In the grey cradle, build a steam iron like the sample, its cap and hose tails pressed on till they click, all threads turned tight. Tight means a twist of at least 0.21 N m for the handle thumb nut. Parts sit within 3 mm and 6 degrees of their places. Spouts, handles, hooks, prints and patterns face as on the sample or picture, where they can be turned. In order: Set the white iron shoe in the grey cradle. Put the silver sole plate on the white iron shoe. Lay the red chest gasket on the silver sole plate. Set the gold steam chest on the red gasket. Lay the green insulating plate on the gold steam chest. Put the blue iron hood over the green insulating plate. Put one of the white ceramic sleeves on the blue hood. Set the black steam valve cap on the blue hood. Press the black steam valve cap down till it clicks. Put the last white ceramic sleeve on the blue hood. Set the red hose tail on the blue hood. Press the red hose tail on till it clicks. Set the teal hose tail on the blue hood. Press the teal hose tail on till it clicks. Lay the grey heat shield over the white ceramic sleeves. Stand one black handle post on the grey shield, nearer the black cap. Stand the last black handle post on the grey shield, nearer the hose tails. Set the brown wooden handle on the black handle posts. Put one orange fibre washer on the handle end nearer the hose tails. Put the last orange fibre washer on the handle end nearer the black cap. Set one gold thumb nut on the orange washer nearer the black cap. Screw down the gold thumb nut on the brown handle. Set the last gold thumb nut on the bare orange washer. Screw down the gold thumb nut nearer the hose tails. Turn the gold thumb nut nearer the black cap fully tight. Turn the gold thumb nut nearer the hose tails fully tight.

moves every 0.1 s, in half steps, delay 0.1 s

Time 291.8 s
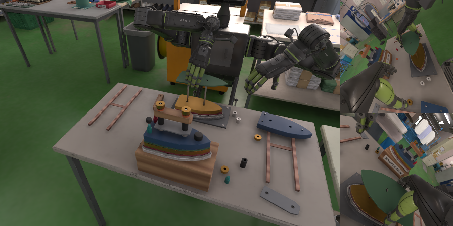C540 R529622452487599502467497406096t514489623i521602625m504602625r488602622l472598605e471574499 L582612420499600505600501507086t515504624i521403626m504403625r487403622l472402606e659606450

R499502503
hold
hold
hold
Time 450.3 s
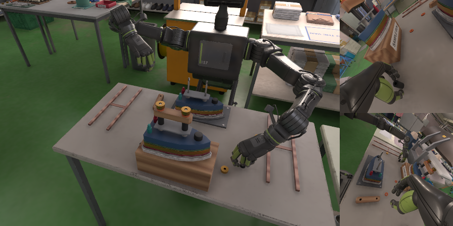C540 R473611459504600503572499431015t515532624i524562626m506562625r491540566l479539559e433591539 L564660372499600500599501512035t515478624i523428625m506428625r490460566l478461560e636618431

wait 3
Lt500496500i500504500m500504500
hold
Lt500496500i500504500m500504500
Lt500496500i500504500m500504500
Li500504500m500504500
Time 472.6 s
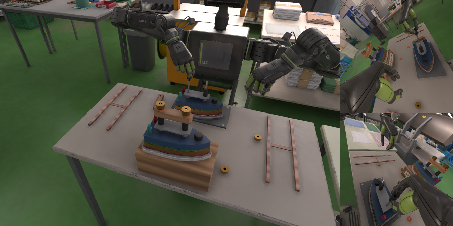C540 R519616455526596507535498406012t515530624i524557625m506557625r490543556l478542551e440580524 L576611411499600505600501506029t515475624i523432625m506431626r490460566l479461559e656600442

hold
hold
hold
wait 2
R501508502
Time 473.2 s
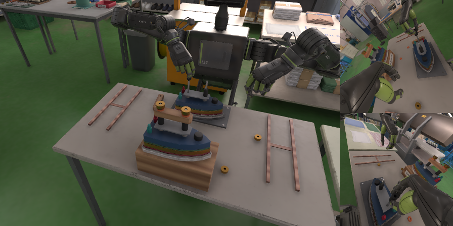C540 R519616455526596507535498406012t515530624i524557625m506557625r490543556l478542551e440580524 L576611411499600505600501506029t515475624i523432625m506431626r490460566l479461559e656600442

R501522502
R499536503t502510498m500499500
R499542503e494510501
R499544503e496510500
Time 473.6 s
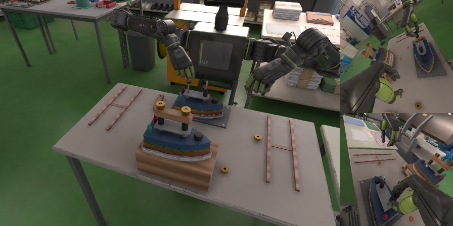C540 R519622455526596508535498406012t515530624i524557625m506558625r490543556l478542551e439582524 L576611411499600505600501506029t515475624i523432625m506431626r490460566l479461559e656600442

R499542503e495512499
R501538502
R501530502
R499522503
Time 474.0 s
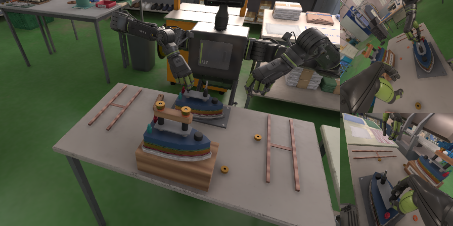C540 R519631455526596508535498406012t515531624i524557625m506558625r490543556l478542551e438584523 L576611411498600505600501506029t515475624i523432625m506431626r490460566l479461559e656600442

R499516503
hold
hold
Rt502508498i498494498m500498499
Rt501503499i499498499m500499499
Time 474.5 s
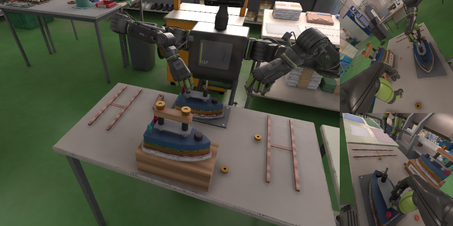C540 R519634455526596507535498406012t515530624i524558625m506558625r490543556l478542551e438586523 L576611411498600505600501506029t515475624i523432625m506431626r490460566l479461559e656600442

Rt500499500i500501500m500501500
Rt500497500i500503500m500504500
Rt500495500i500505500m500506500
Rt500492500i500511500m500511500r500498503l500498504
Rt500497500i500509500m500508500r500499503l500499503
Ri500505500r500498506l501498506
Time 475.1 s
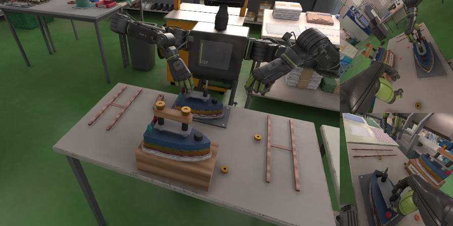C540 R519634455526596508535498406024t514525624i524564625m506564625r490543557l478541551e438586523 L576611411499600505600501506029t515475624i523432625m506431626r490460566l479461559e656600442

Rr500499503l501499503
hold
Rr500500502l500500502
Rl500500503
Rr500500502l501500502
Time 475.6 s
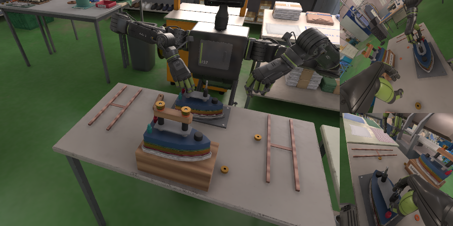C540 R519634455526596507535498406029t515524624i524569625m506569625r490541562l478539556e438586523 L576611411499600505600501506029t515475624i523432625m506431626r490460566l479461559e656600442

R499496503t500494500i500507500m500507500r500500502l501500502
R501484502t500491500i500509500m500509500
R501468502r500500502
R501446502r500499501
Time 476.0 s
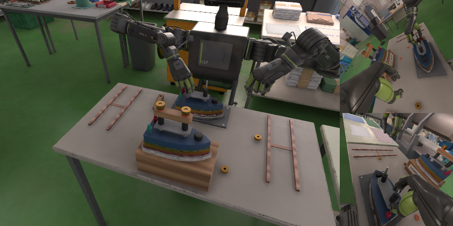C540 R519633455526596507535498406039t514520624i524574625m506575625r490541565l479539559e438586523 L576611411499600505600501506029t515475624i523432625m506431626r490460566l479461559e656600442

R499428503500498500500e508476509
R491418505498492501500e508476514
R484422509498486504500
R472452512496478505500
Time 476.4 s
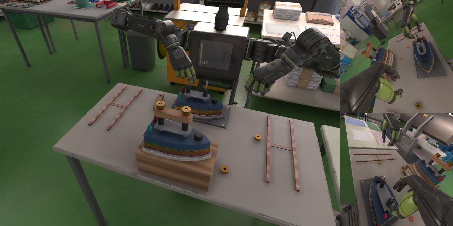C540 R518619456525596508537498407047t514516624i524578625m506578625r490540566l479539560e439581525 L576611411499600505600501506029t515475624i523432625m506431626r490460566l479461559e656600442

R462484515494470506500
R458500515495466507500
R458502515495464507500
R458502515493464508500
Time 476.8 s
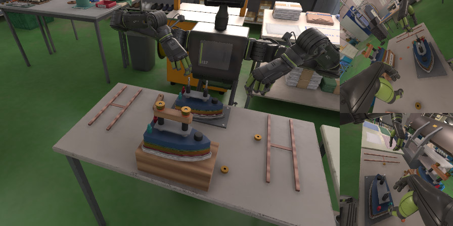C540 R510613458519598508555497417047t514516624i524578625m506578625r490540566l479539560e437585527 L576611411498600505600501506029t515475624i523432625m506431626r490460566l479461559e656600442

R458500515493464508500
R459500517493464508500
R459502517492466507500e494512513
R459502517492466507500
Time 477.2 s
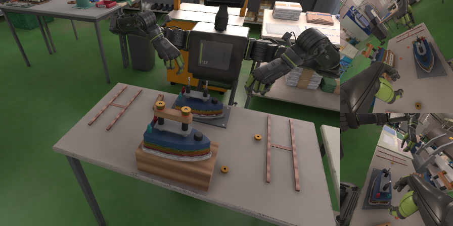C540 R501614461510599508575497434047t514516624i524578625m506578625r490540566l479539560e435590529 L576611411498600505600501506029t515475624i523432625m506431626r490460566l479461559e656600442

R459502517492464507500
R458508515491464505500
R458520515491466505500
R462550515491468505500
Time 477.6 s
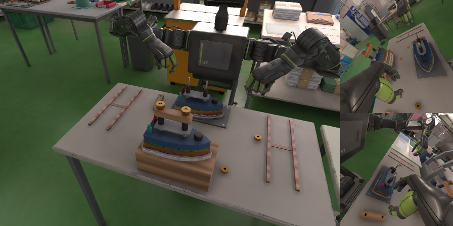C540 R492615464505600504590497456047t514516624i524578625m506578625r490540566l479539560e433594532 L576611411499600505600501506029t515475624i523432625m506431626r490460566l479461559e656600442

R469578514493472504500
R477596511496480505500e492532521
R485600506498488504500
R494590506
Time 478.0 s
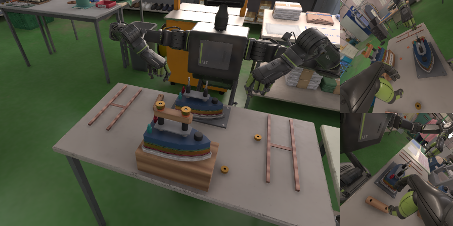C540 R484631467501600499597499475047t514516624i524578625m506578625r490540566l479539560e431601536 L576611411499600505600501506029t515475624i523432625m506431626r490460566l479461559e656600442

R498578504
R499554503
R501532502
R503516501
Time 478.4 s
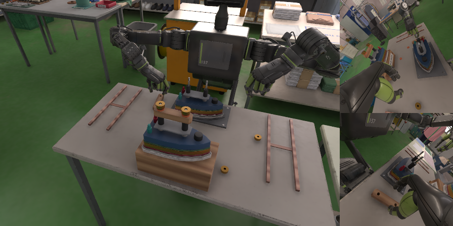C540 R483648467500600499597500477047t514516624i524578625m506578625r490540566l479539560e430607538 L576611411499600505600501506029t515475624i523432625m506431626r490460566l479461559e656600442

hold
R501500502
hold
hold
hold
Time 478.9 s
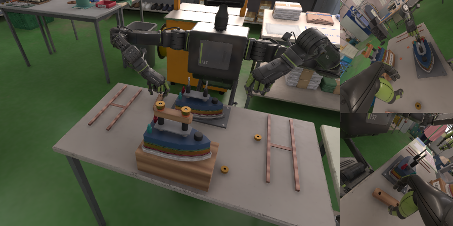C540 R483650467500600499597500477047t514516624i524578625m506578625r490540566l479539560e430607538 L576611411499600505600501506029t515475624i523432625m506431626r490460566l479461559e656600442

hold
R500512500t501504500i499499500
R500526500t501509499i499496500m500497500r500500499l500500499
R502534499t501504500i500499500m500499500r501500500l500500499
R502536499t500508499i500496500m500496500r500500499l500500499
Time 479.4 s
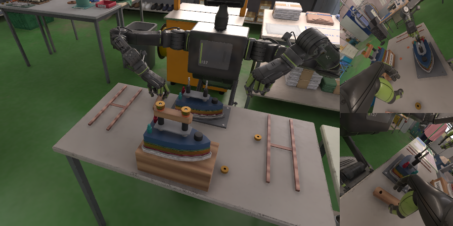C540 R483654467500600499597500477040t515521624i523575625m506577625r490540565l479539559e430608538 L576611411499600505600501506029t515475624i523432625m506431626r490460566l479461559e656600442

R501532502t500496501i500501500m500500501r500500501l500500501
R501526502
R501514502m500501500
R501506502
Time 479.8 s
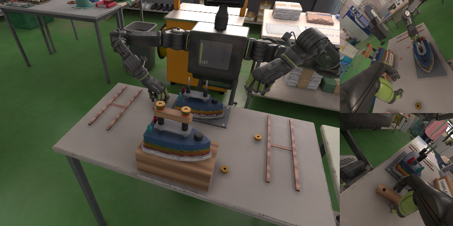C540 R483661466500600499597500477042t515519625i523576625m506576626r490540566l478539560e430611538 L576611411499600505600501506029t515475624i523432625m506431626r490460566l479461559e656600442

hold
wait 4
Rt500507500i500495500m500495500
hold
Ri500495500
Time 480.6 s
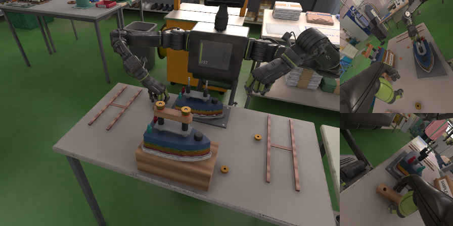C540 R483662467500600499597500477041t515519625i523575625m506575625r490540566l478539560e430611538 L576611411499600505600501506029t515475624i523432625m506431626r490460566l479461559e656600442

Rt500505500i500495500m500495500
Rt500505500i500495500
Rt500505500i500495500m500495500
Rt500500499i500498500m500495500
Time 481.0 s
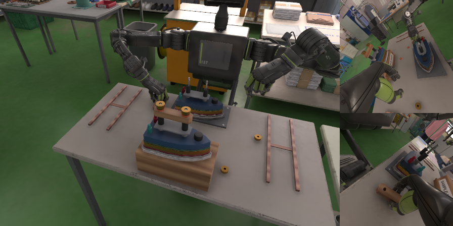C540 R483662467500600499597500477027t515527625i523568625m506568625r490540566l478539560e430611538 L576611411499600505600501506029t515475624i523432625m506431626r490460566l479461559e656600442

Rt500505498m500498499l501500499
Rt501513496i499495498m500496498r500500497l501500498
Rt501521494i499492498m500494497l501500497
Rt501521494i499491497m500492497r500500497
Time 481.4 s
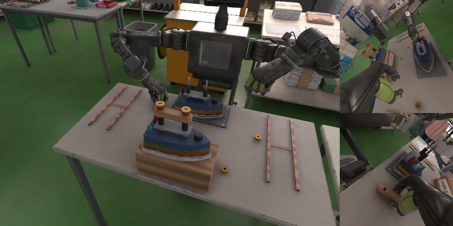C540 R483662467500600499597500477024t515528624i523567625m506567625r490540566l479539559e430611538 L576611411499600505600501506029t515475624i523432625m506431626r490460566l479461559e656600442

Rr500500497l501500497
Rt502518494i499490497r500500497
Rm499491497r500500497l500500498
Rr500500497l500500498
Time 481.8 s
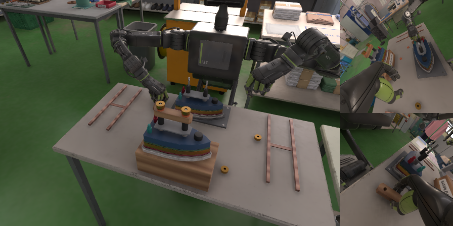C540 R483662467500600499597500477023t515529624i523567625m506567625r490540562l479539556e430611538 L576611411499600505600501506029t515475624i523432625m506431626r490460566l479461559e656600442

R500490500e499492503
R500476500r500501497l500501498e499488503
R501454502e501482502
R501432502
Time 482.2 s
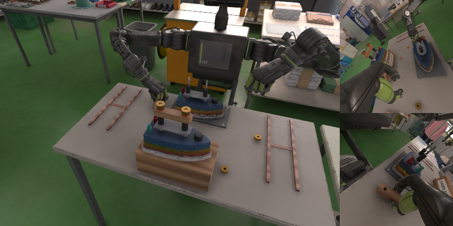C540 R483659466500600499597500477023t515529624i524567625m506567625r490540559l479539553e430610538 L576611411499600505600501506029t515475624i523432625m506431626r490460566l479461559e656600442

R501412502r499501499l500501499
R503396501500502500500
R507392500500504500500
R511390498500508500500r500502499l500501499
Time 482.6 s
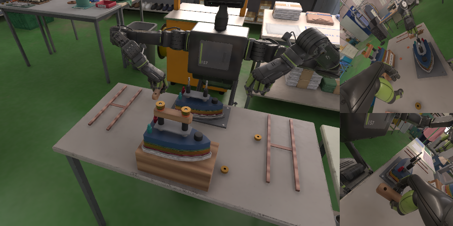C540 R483642467500600499597500477023t515529624i524567625m506567625r490541557l478541552e431605537 L576611411499600505600501506029t515475624i523432625m506431626r490460566l479461559e656600442

R516394495500516500500e507458489
R522398494500524500500e510452489
R528412493500532500500
R533436492500536500500
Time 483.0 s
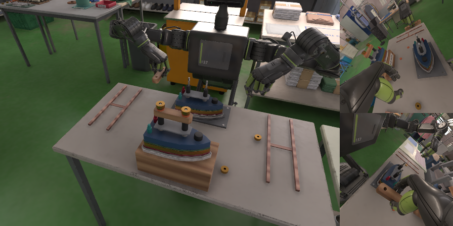C540 R487619465500600498594499466023t515529624i523567625m506567625r490543556l478542551e432596534 L576611411499600505600501506029t515475624i523432625m506431626r490460566l479461559e656600442

R534458491500536500500
R534476491500536500500
R536488490500536500500
R534494491499538498500
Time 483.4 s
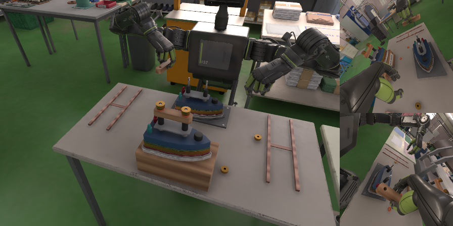C540 R494609463500600499581499442023t515529624i523567625m506567625r490543556l478542551e434590533 L576611411499600505600501506029t515475624i523432625m506431626r490460566l479461559e656600442

R533494490497538499500e511472498
R533494490498538501500e514466496
R534494491500538500500
R534494491500536500500
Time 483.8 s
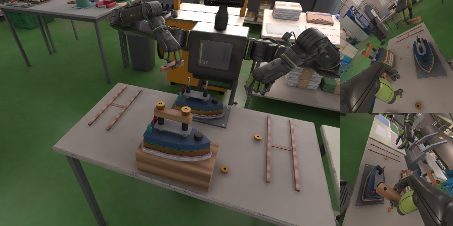C540 R501608461500600498562498422023t515529624i523567625m506567625r490543556l478542551e437584532 L576611411499600505600501506029t515475624i523432625m506431626r490460566l479461559e656600442

R534494491500536500500
R534494491500538500500
R533494492499538498500
R533494492499536498500
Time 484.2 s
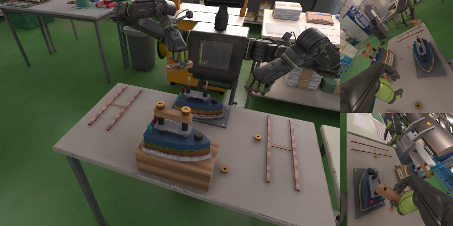C540 R509607458499600498538499408023t515529624i523567625m506567625r490543556l478542551e441576528 L576611411499600505600501506029t515475624i523432625m506431626r490460566l479461559e656600442

R533494490500538500500e540448481
R533494490500538500500e546444480
R534492491500538500500
R534494491500536500500
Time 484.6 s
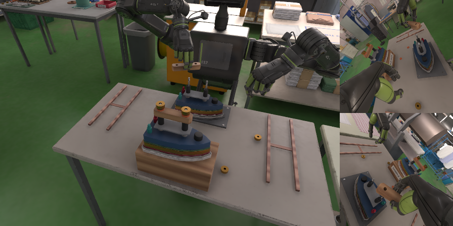C540 R516606456500600498511498401023t515529624i523567625m506567625r490543556l478542551e449565524 L576611411499600505600501506029t515475624i523432625m506431626r490460566l479461559e656600442

R533494490500536500500
R532494491500538500500
R531500493500536500500
R529510495500530500500
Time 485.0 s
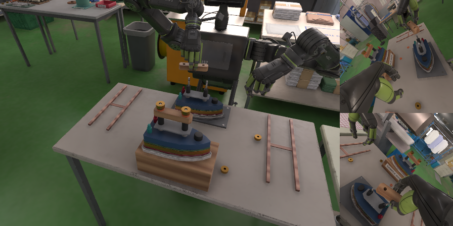C540 R524605454499600499484499401023t515529624i523567625m506567625r490543556l478542551e461556518 L576611411499600505600501506029t515475624i523432625m506431626r490460566l479461559e656600442

R520518495500522500500
R511522498499512498500t502518495m500490496e524490490
R503520501499506498500
R499512503
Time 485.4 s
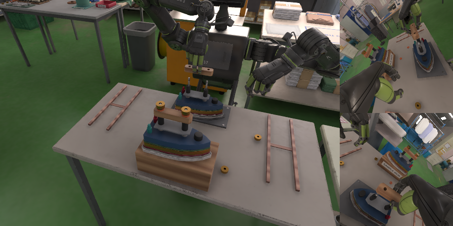C540 R529609452500600499467499406023t515529624i523567625m506567625r490543556l478542551e470551514 L576611411498600505600501506029t515475624i523432625m506431626r490460566l479461559e656600442

hold
hold
hold
hold
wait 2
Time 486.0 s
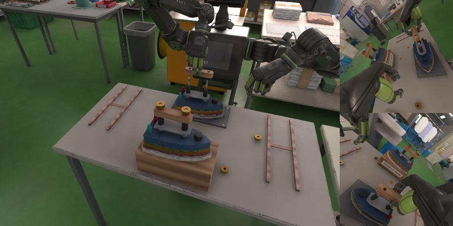C540 R529611452500600499466499406023t516529624i523567625m506567625r490543556l478542551e470551514 L576611411498600505600501506029t515475624i523432625m506431626r490460566l479461559e656600442

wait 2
R498498504
hold
R497498502
R497498502
hold
R498500504
R499512505
R499524505499498498500
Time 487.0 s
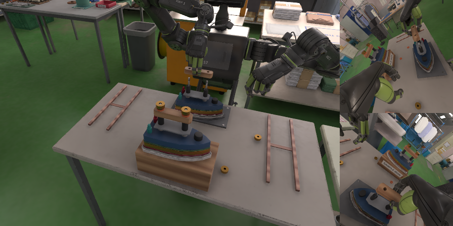C540 R528611452500600499466499406023t516529624i523567625m506567625r490543556l478542551e470552514 L576611411498600505600501506029t515475624i523432625m506431626r490460566l479461559e656600442

R499526505
R498520504499498498500
R499516503
R499514503499500498500
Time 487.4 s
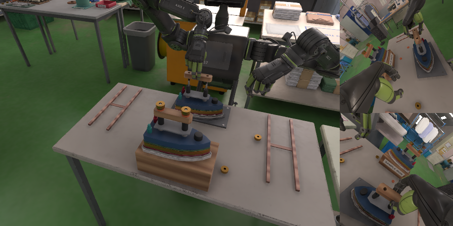C540 R528616453501600498468499405023t516529624i523567625m506567625r490543556l478542551e469553513 L576611411498600505600501506029t515475624i523432625m506431626r490460566l479461559e656600442

R499508503
R498502501
hold
hold
hold
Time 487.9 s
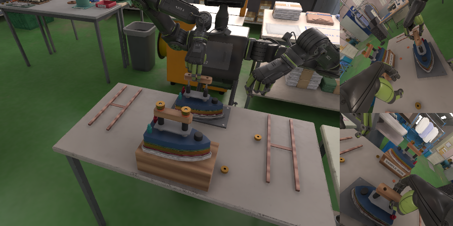C540 R529618453501600498468499405023t516529624i523567625m506567625r490543556l478542551e469554512 L576611411498600505600501506029t515475624i523432625m506431626r490460566l479461559e656600442

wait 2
R498512504
R498524504
R499532503
R499536503e509502488
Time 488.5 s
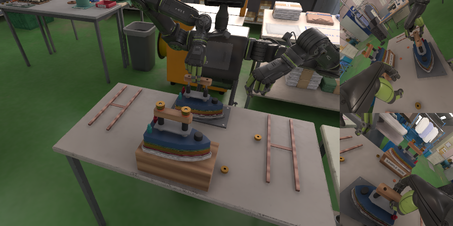C540 R529621453501600497468498405022t516529624i523567625m506566624r490543556l478542551e469554511 L576611411498600505600501506029t515475624i523432625m506431626r490460566l479461559e656600442

R497536502
R497528502
R498512501t500513496i499493498m500496499
Rt499511497i499495499
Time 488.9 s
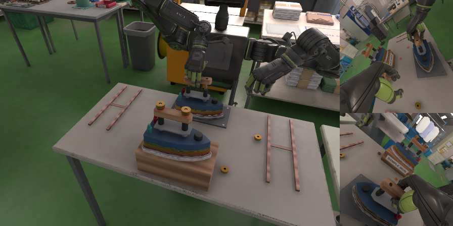C540 R529627453501600498468498405007t517537622i523560623m506559622r490543556l478542551e470555509 L576611411498600505600501506029t515475624i523432625m506431626r490460566l479461559e656600442

Rm500499500
Rt499511496i500495499m500497500
Rt499509497i500496499m500498500
Rt500503499i500499500m500500499
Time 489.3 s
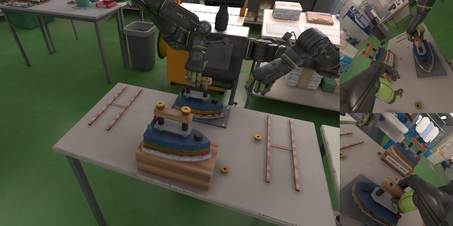C540 R529627453501600498468498405007t516537623i523560624m506558622r490543556l478542551e470555509 L576611411498600505600501506029t515475624i523432625m506431626r490460566l479461559e656600442

Rt500499500i500501500m500502500
Rt500497500i500503500m500505500
Rt500496500i500505500m500506501
Rt499488501i500512501m500510502r500498504l500498504
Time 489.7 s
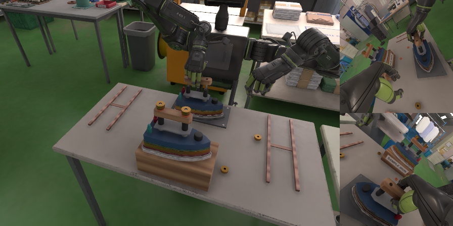C540 R529627453501600498468498405013t516534623i523562624m506561622r490543556l478542551e470555508 L576611411498600505600501506029t515475624i523432625m506431626r490460566l479461559e656600442

Rt499485501i500509501m500509502r500498505l500499503
Rt499486501i501506501m500507502r500497505l501498506
Rt500495500m500504501r500499505l501500503
Rt500501500r500500504l500500503
